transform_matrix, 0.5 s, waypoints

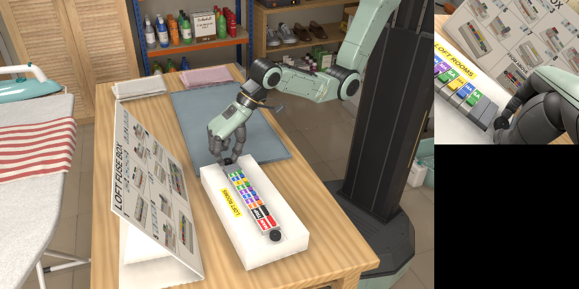R 698 -39 81, 4 -1 -100, 98 -19 4, 9, tips 20 36 149, 21 76 150, 8 53 88, -13 49 79. Base. Camera 1196 627 735, -46 -66 -59, -80 60 -5
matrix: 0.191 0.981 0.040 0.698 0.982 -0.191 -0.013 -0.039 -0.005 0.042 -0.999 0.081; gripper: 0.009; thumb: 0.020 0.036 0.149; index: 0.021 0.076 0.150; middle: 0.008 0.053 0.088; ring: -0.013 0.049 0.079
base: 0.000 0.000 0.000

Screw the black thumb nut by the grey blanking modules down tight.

matrix: 0.599 0.800 0.038 0.699 0.801 -0.599 -0.012 -0.038 0.013 0.038 -0.999 0.081; gripper: 0.000; thumb: 0.024 0.071 0.134; index: 0.027 0.041 0.135; middle: 0.008 0.053 0.081; ring: -0.013 0.049 0.072
